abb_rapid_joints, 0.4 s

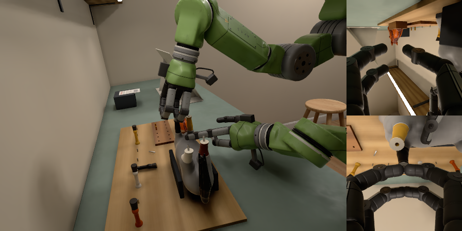R joints -1 4 59 62 129 131 50, 618 -204 153, 36 -5 -93, 15 99 0, 0, tips 19 -7 130, 18 8 130, -18 5 130, -18 -5 129. L joints -29 9 -7 98 77 -55 -141, 488 -213 82, 32 -92 -22, 95 32 4, 21, tips 18 4 145, 18 -33 147, -18 -33 146, -18 109 122. Torso joints 688. Base. Camera 733 260 359, -24 -89 -38, -94 31 -12
T_ROB_R: MoveAbsJ [-0.8,4.1,58.9,61.7,129.0,130.8,50.4], vmax, fine, tool0;
T_ROB_R: g_MoveTo 0.0;
T_ROB_R: Set_thumb [18.5,-7.3,129.5];
T_ROB_R: Set_index [18.4,7.6,129.6];
T_ROB_R: Set_middle [-18.4,5.1,129.7];
T_ROB_R: Set_ring [-18.4,-5.2,129.4];
T_ROB_L: MoveAbsJ [-28.8,9.1,-7.4,98.2,77.2,-55.5,-141.4], vmax, fine, tool0;
T_ROB_L: g_MoveTo 21.2;
T_ROB_L: Set_thumb [18.4,4.3,145.1];
T_ROB_L: Set_index [18.4,-32.9,146.8];
T_ROB_L: Set_middle [-18.4,-32.8,146.5];
T_ROB_L: Set_ring [-18.4,109.1,122.4];
Set_torso [687.8];
Set_base [0.0,0.0,0.0];

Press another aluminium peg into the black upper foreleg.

T_ROB_R: MoveAbsJ [-0.8,3.8,59.6,61.9,128.4,131.5,49.9], vmax, fine, tool0;
T_ROB_R: g_MoveTo 6.5;
T_ROB_R: Set_thumb [17.9,-13.1,129.7];
T_ROB_R: Set_index [18.4,13.0,129.8];
T_ROB_R: Set_middle [-18.4,10.5,130.0];
T_ROB_R: Set_ring [-18.4,-10.8,129.6];
T_ROB_L: MoveAbsJ [-29.8,7.5,-5.5,101.7,73.1,-55.8,-131.9], vmax, fine, tool0;
T_ROB_L: g_MoveTo 21.7;
T_ROB_L: Set_thumb [18.4,4.8,145.3];
T_ROB_L: Set_index [18.4,-33.0,146.7];
T_ROB_L: Set_middle [-18.4,-33.1,146.7];
T_ROB_L: Set_ring [-18.4,107.4,124.0];
Set_base [0.1,-0.1,0.0];
